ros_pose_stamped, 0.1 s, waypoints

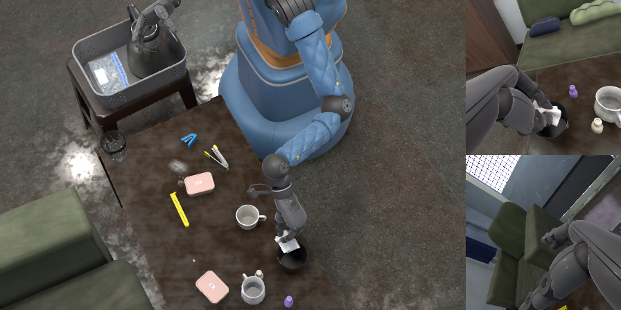R 516 74 399, 29 96 -4, 93 -29 -21, 96, tips 17 -13 122, 29 106 124, 6 107 125, -18 107 121. L 429 738 170, 29 11 -95, 34 -94 0, 0, tips 17 -39 123, 24 -54 124, 6 -45 66, -13 -43 58. Camera 806 1321 1833, -19 -46 -87, -90 44 -4
right_pose: {position: {x: 0.5157, y: 0.0738, z: 0.3987}, orientation: {x: -0.621, y: -0.364, z: -0.510, w: 0.471}}
right_gripper: {position: 0.0960}
right_thumb: {thumb_x: 0.0168, thumb_y: -0.0127, thumb_z: 0.1219}
right_index: {index_x: 0.0291, index_y: 0.1059, index_z: 0.1235}
right_middle: {middle_x: 0.0056, middle_y: 0.1070, middle_z: 0.1246}
right_ring: {ring_x: -0.0180, ring_y: 0.1068, ring_z: 0.1211}
left_pose: {position: {x: 0.4285, y: 0.7379, z: 0.1704}, orientation: {x: -0.973, y: -0.171, z: -0.154, w: 0.029}}
left_gripper: {position: 0.0000}
left_thumb: {thumb_x: 0.0165, thumb_y: -0.0388, thumb_z: 0.1230}
left_index: {index_x: 0.0241, index_y: -0.0537, index_z: 0.1244}
left_middle: {middle_x: 0.0056, middle_y: -0.0446, middle_z: 0.0660}
left_ring: {ring_x: -0.0135, ring_y: -0.0426, ring_z: 0.0580}

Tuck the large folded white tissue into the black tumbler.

right_pose: {position: {x: 0.5157, y: 0.0737, z: 0.3988}, orientation: {x: -0.620, y: -0.364, z: -0.511, w: 0.471}}
left_pose: {position: {x: 0.4214, y: 0.7541, z: 0.1350}, orientation: {x: -0.972, y: -0.172, z: -0.156, w: 0.025}}
left_gripper: {position: 0.0004}
left_thumb: {thumb_x: 0.0175, thumb_y: -0.0431, thumb_z: 0.1217}
left_index: {index_x: 0.0241, index_y: -0.0497, index_z: 0.1229}
left_middle: {middle_x: 0.0056, middle_y: -0.0446, middle_z: 0.0661}
left_ring: {ring_x: -0.0135, ring_y: -0.0425, ring_z: 0.0574}
